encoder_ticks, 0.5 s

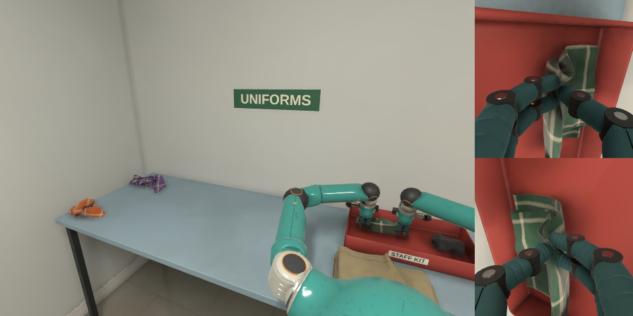R joints 129 49 -82 79 73 -74 -117, 717 -79 84, 54 -1 -84, -84 1 -54, 0, tips 0 -10 145, 12 3 147, -12 7 146. L joints 129 47 -82 79 -107 74 64, 712 58 81, 54 -1 -84, 84 -1 54, 0, tips 0 12 145, 12 -2 146, -12 -2 146. Torso joints 303. Base. Camera -459 89 735, 84 44 -32, 45 -89 -3
3516,2604,1112,2949,2877,1206,722,0,0,-10,145,12,3,147,-12,7,146,3516,2578,1116,2942,828,2890,2773,0,0,12,145,12,-2,146,-12,-2,146,303,0,0,2048

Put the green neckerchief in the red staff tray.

3493,2618,1097,3006,2910,1195,754,0,0,1,140,12,-7,142,-12,-2,142,3486,2587,1114,2996,855,2911,2802,0,0,0,140,12,8,142,-12,6,142,304,0,0,2048
